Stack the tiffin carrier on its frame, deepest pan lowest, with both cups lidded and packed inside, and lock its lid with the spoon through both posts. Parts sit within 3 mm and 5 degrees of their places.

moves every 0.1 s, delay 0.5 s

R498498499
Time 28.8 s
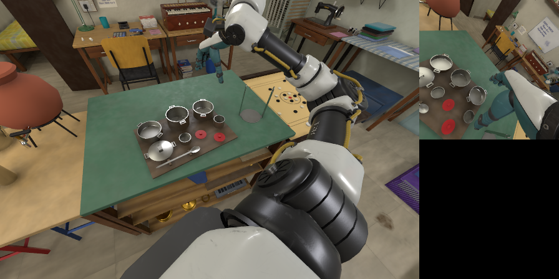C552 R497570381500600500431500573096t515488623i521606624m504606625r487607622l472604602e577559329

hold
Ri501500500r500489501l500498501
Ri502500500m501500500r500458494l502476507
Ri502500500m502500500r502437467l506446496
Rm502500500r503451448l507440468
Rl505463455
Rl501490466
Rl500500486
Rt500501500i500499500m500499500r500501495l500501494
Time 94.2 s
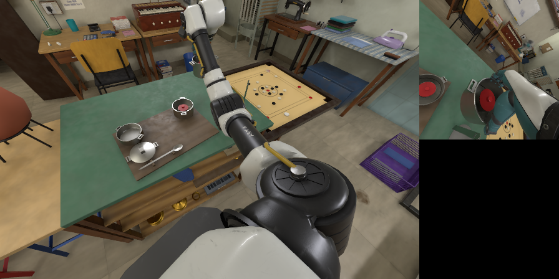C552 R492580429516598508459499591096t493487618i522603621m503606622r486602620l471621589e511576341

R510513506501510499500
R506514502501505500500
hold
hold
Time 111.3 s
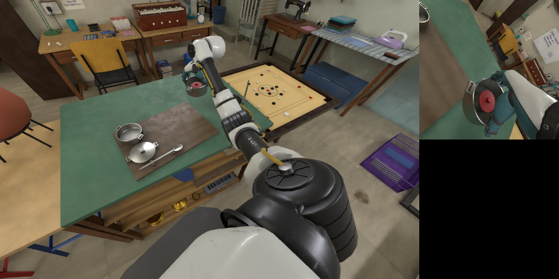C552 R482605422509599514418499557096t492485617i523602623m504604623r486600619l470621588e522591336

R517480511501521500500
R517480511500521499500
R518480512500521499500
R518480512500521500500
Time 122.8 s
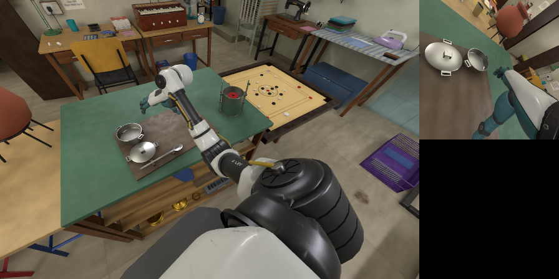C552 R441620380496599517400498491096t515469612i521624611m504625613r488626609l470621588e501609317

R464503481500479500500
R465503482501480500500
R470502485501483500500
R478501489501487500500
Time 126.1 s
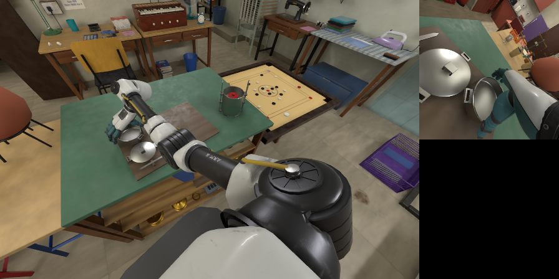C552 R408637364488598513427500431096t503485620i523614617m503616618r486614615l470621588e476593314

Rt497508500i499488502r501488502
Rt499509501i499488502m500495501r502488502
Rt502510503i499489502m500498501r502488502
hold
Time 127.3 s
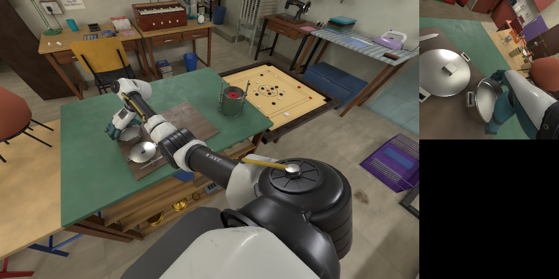C552 R408635364488598512427500431096t493488618i523603621m504607621r486603619l470621588e476592314

R538479517500521500500
R538484517500522500500
R539485517500522500500
R539486518500522499500
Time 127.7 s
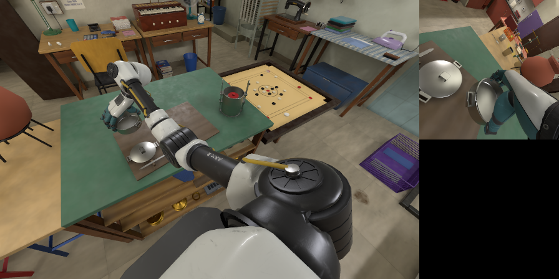C552 R414616368489598515419500441096t493488618i523603621m504607621r486603619l470621588e480594317

R539485518500521499500
R538485518500521500500
R538485518500522500500
R538486518500522500500
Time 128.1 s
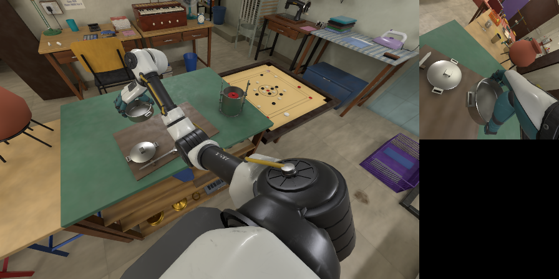C552 R429608375493598517406499466096t493488618i523603621m504607621r486603619l470621588e491600320

R539486518500522500500
R539485518500521500500
R538485518501521500500
R538485518501522500500
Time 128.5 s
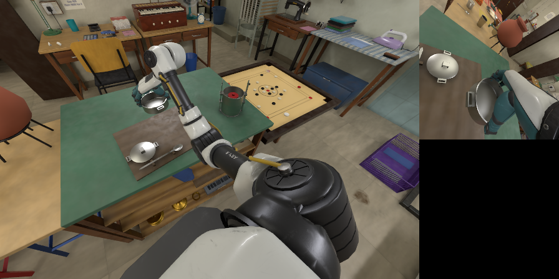C552 R444603382498598517400499494096t493488618i523603621m504607621r486603619l470621588e503602324

R538485518500522500500
R539485518500522499500
R539485518500521499500
R538485518500521500500
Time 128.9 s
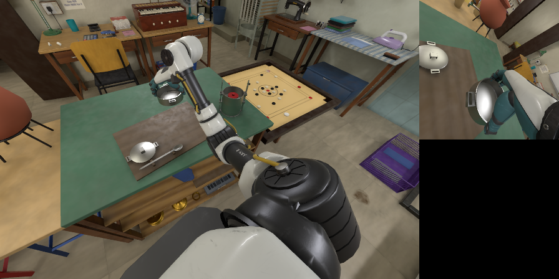C552 R459598390503599517403499523096t493488618i523603621m504607621r486603619l470621588e515601328

R539485519500522500500
R539485519500522500500
R539485518501522499500
R539484518501522500500
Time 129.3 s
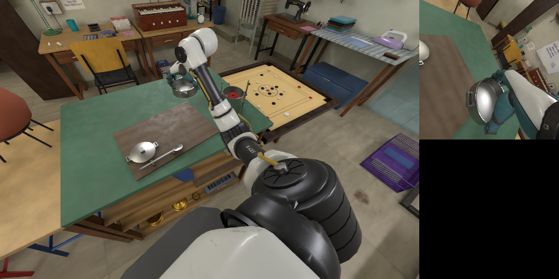C552 R474593397508598515414499551096t493488618i523603621m504607621r486603619l470621588e525598331

R538485518501521500500
R538485518500521500500
R538485518500521499500
R539485518500522499500
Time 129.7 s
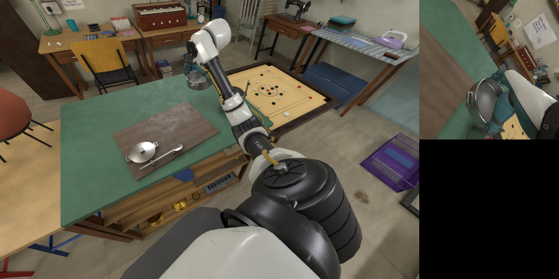C552 R489589405512599512432499573096t493488618i523603621m504607621r486603619l470621588e534594334

R538485518500522499500
R539485518501522500500
R539485518501522500500
R540485518501522499500
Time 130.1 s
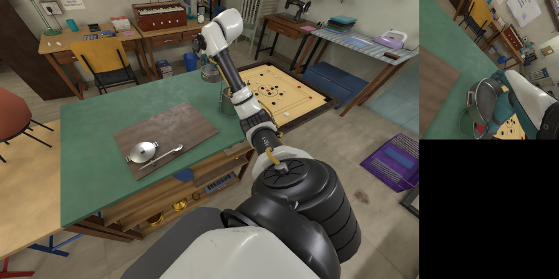C552 R504584412515599508455499589096t493488618i523603621m504607621r486603619l470621588e538588336

R538485518500521499500
R538485518500521499500
R538488518501521500500
R538494518501522499500
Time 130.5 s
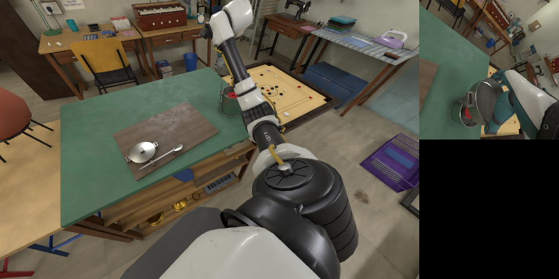C552 R519579419516599504483499599096t493488618i523603621m504607621r486603619l470621588e538583339

R535507516501520499500
R529524514500516499500
R521533509501511499500
R512530504501506499500
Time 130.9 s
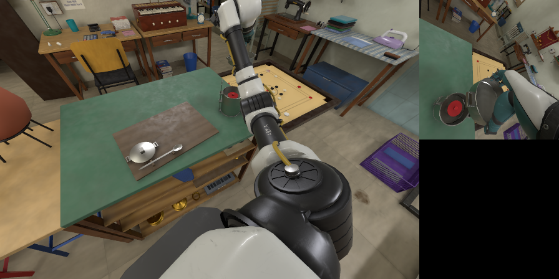C552 R534574427517599498512500599096t493488618i523603621m504607621r486603619l470621588e533574342

R505519500501503500500
hold
hold
hold
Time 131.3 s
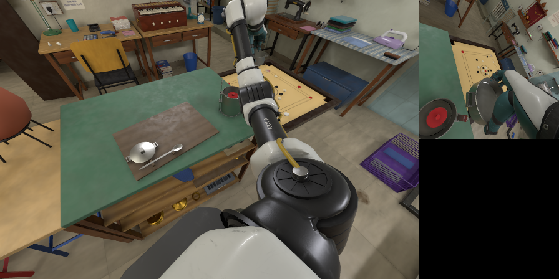C552 R547579433516599494536500593096t493488618i523603621m504607621r486603619l470621588e532571343

R499498498
hold
hold
hold
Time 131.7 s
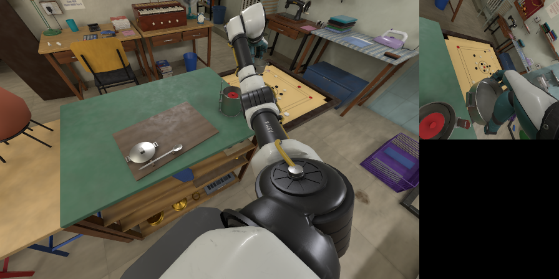C552 R549586434516599494540499592096t493488618i523603621m504607621r486603619l470621588e534574342

hold
hold
R495496494500501499500
R488495489500502499500
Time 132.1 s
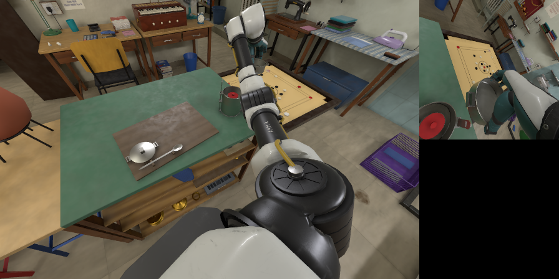C552 R549586434516599494540499592096t493488618i523603621m504607621r486603619l470621588e534574342

R476493482501504499500
R466492475502505498500
R460492471502506498500
R459497470501506498500m500495501
R468509476501505499500m500494501
R478522483500504499500m500493501
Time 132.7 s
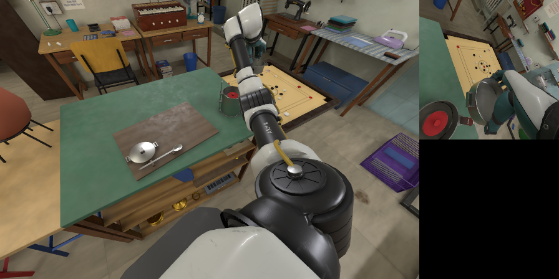C552 R545586431517598494542498591096t493488618i523603621m504607621r486603619l470621588e533577342

R490528491
R497525496
R500514498
hold
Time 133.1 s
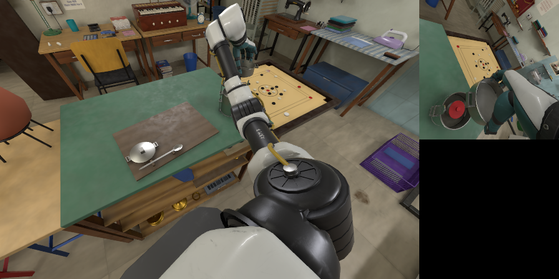C552 R530585422519598496549494587096t494487618i523603621m504607621r486603619l470621588e527585339

hold
hold
hold
hold
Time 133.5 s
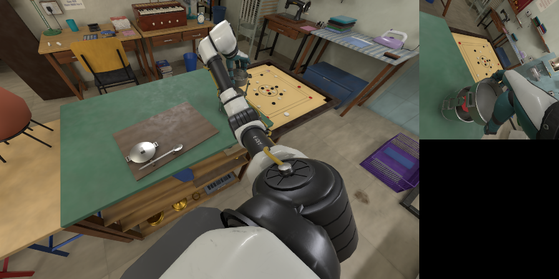C552 R528595420519598495550495586096t494487618i523603621m504606621r486603619l470621588e528591336

hold
hold
R500497499
hold
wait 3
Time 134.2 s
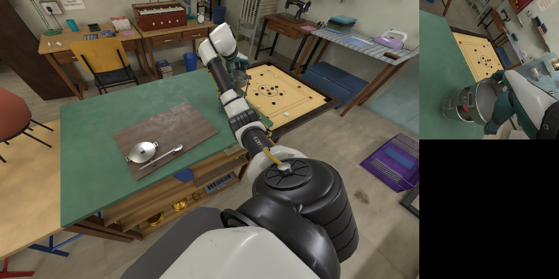C552 R528595420519598495550495586096t494487618i523603621m504606621r486603619l470621588e528591336

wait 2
R499498498
R499499498
R500500498
R500502498500501499500
R500502498
R500503498
R500502498
R500503498
R500503498
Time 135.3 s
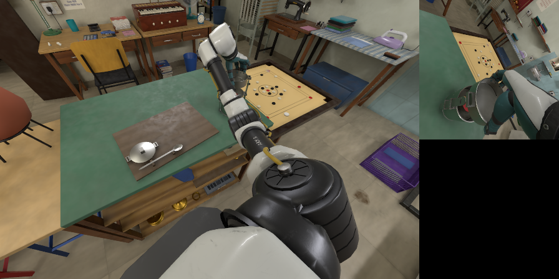C552 R528596420519598495550495586096t494487618i523603621m504606621r486603619l470621588e527591336

R500503498
R500502499
R500501499
hold
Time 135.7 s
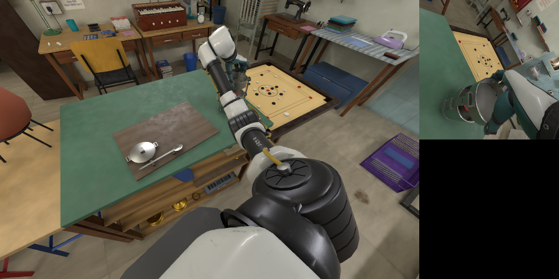C552 R528598420520598494551495586096t494487618i523603621m504606621r486603619l470621588e528592335

hold
hold
R500500498
R500503498
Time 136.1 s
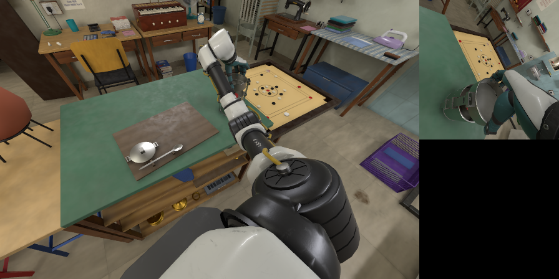C552 R528600420520598494551495586096t494487618i523603621m504606621r486603619l470621588e528593335

R500512498
R500520498500500499500
R500522498
R500515498500501500500
R500507498
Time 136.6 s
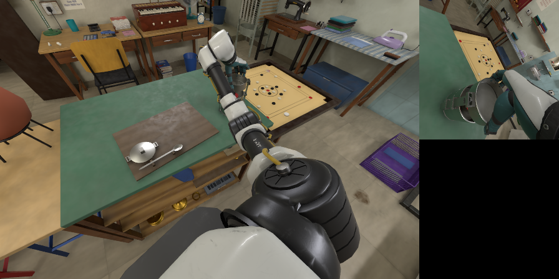C552 R528601420520598494551494586096t494487618i523603621m504606621r486603619l470621588e528593334

R500503498
hold
hold
hold
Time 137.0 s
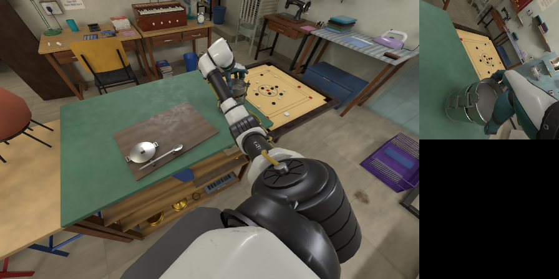C552 R528608420521598494551494586096t493487618i523603621m504606621r486603619l470621588e529597332

Rt500505501i499495501m500497500r501494501
Rt500501500i500500501m500499500r501500500
Rt500498499i500502500m500502499r500502500l499502498
Rt498496498i500503500m500504498r500503500l499504496
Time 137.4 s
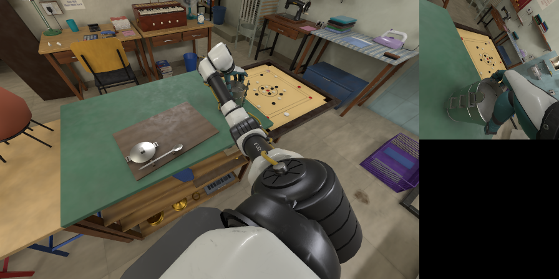C552 R528610420520598495551494586096t493487617i523603621m504606621r486603619l470621588e530597332

Rt503491497i500509499m500510494r500511497l499504495
Rt517480489i498521488m500515491r501520490
Rt516484492i498516490m500513493r501515492
Rt519493498m500508497r501509494
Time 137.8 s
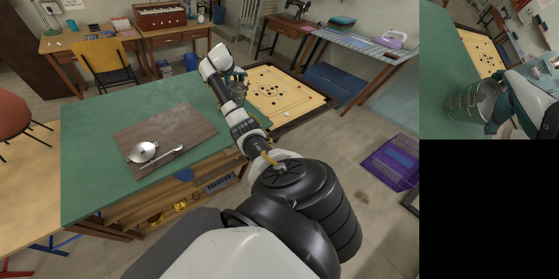C552 R528610420521598494551494586096t494486617i523605621m504608621r486605619l470621588e530597332

Rt508501503m500502501
Rt503502501m500500501l500500501
Rt497502500i500499501l501497503
R500492498t500501500l502496504
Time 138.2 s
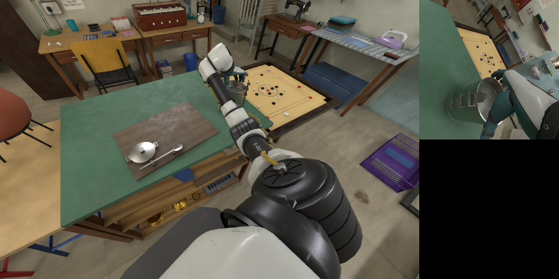C552 R528610420520598494551495586096t507467609i522623612m504623612r487623611l469625584e529597332

R500482498
R500473498t502500500
R500469498
R500475498
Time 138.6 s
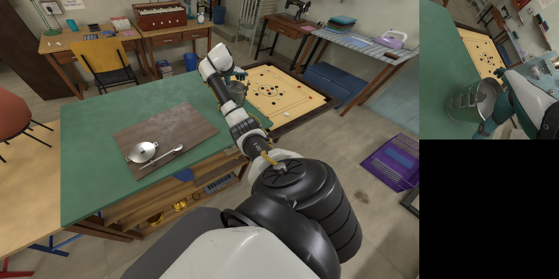C552 R528610420520598494551495586096t513468611i521625611m504625613r487625609l469623585e529597332

R500485499
hold
hold
hold
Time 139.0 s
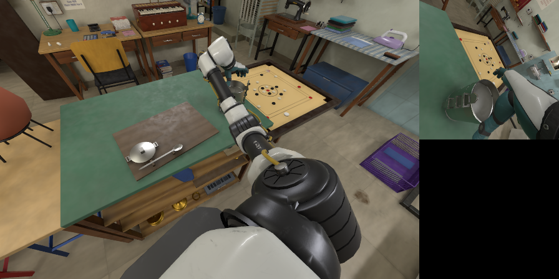C552 R528602420520598494551494586096t515469612i521624612m504625613r487625609l471621588e528594334

Ri500499501
Rt500504503i501495504m500498502r500491504l500499502
Rt502510507i502489509m501492507r500459507l501480515
Rt497516510i502487510m502489509r501424483l505440513
Rt501515508i501487508m502487509r502431459l508423484
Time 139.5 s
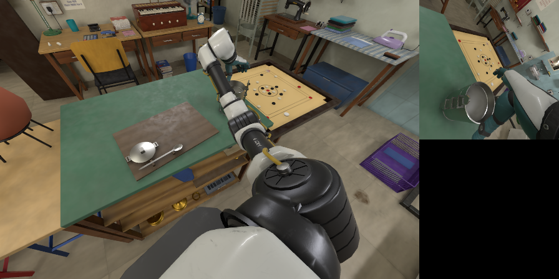C552 R528599420520598494551495586096t515469612i521624612m504625613r487625609l471621588e527592335

Rt502509504i500490504m501489506r500462454l506446458
Rt501504502i500495502r500490475l502480462
Rt500501501r501499494l500499484
Rt499500500r501500498l501500497
Rm500499500r501500498l501500498
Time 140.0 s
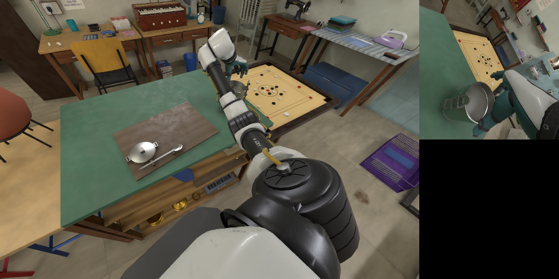C552 R528599420520598494551494586096t514484621i523611622m506614622r489549594l476559600e527592335

R499495498t499512501i500485501m500487500r500500496l501500497
R499489498t500514502i500486501
R495481497500498500500t500514501i500488500m500488500
R488472495500495501500i500489500m500488500
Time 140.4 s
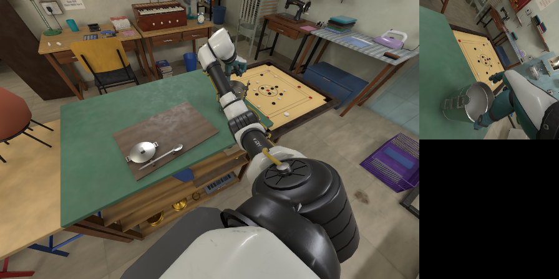C552 R528599420520598494551494586096t516487623i523606624m506607625r490540570l478539563e527592335

R476471492500491502500i500488500m500488500
R466478490500487503500t500504498i500489500m500488500
R458491488500484503500t500511500i500489500m500488500
R455504487500483504500t500512500i500495500m500495500
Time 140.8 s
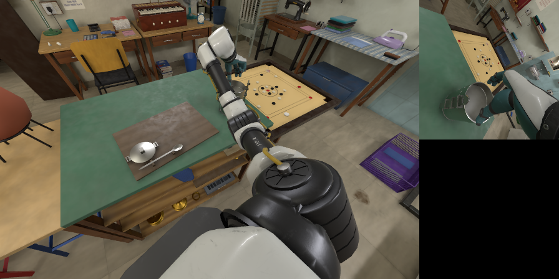C552 R527596420520598494551495586077t515501626i523591625m506594625r490540566l479539560e526591336

R453514486500483504500t500512500i500496500m500495500
R454519486500483504500t500502500i500497500
R457520483500483504500t500510499i500492499m500492499r500501498l500500498
R462520478500482504500t500502500i500498500m500499500r500501500l500499500
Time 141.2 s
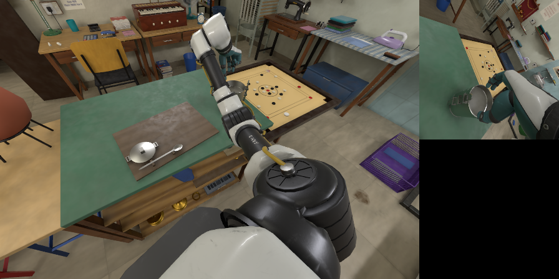C552 R516588417518598497537496593054t515508624i523577626m506578625r490540566l479539560e520590336

R471519470500483505500t501513498i500496499m500494499r500500499l500500499
R480518461499483505500t500499500i500504500m500502500r500500501l500500501
R489518455498484504500
R493518452498484503500t499495501r500500501
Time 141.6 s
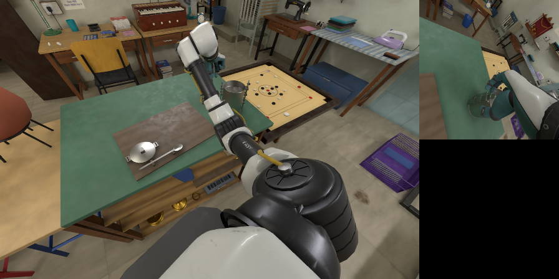C552 R498595412514599501516497599038t515519624i523570625m506572625r490540565l479540559e515597331

R493518450498484503500
R493518449498484504500
R493524451498484504500
R494536454498485503500
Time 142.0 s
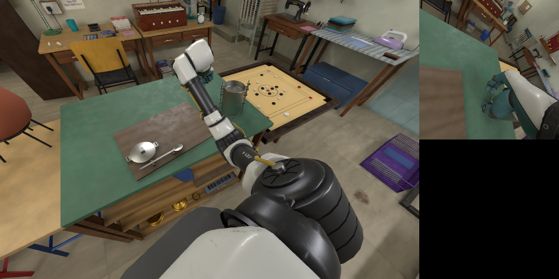C552 R489603399508600502493498600033t515523624i523571625m506571625r490540566l478539559e521608324

R495541462498488502500
R496537473498492502500
R497525485499495502500
R498512493
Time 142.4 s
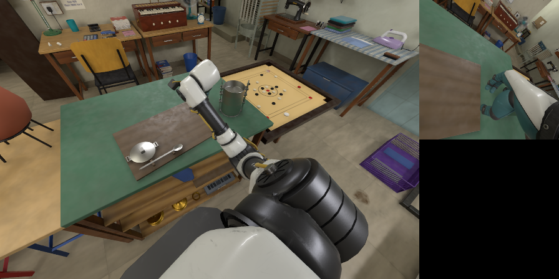C552 R486611381503600502472499596036t515521624i523572625m506572625r490540566l478539560e534616314

hold
hold
hold
hold
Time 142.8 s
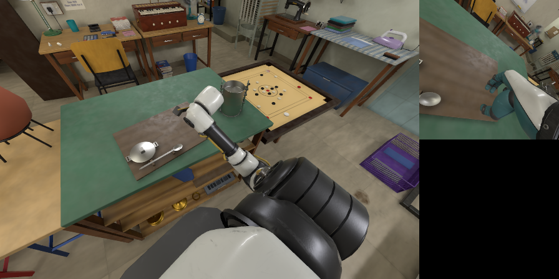C552 R484626370500600500460500592036t515521624i523572625m506572625r490540566l478539560e543622303

hold
R499499500
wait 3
B500501501
B502508510
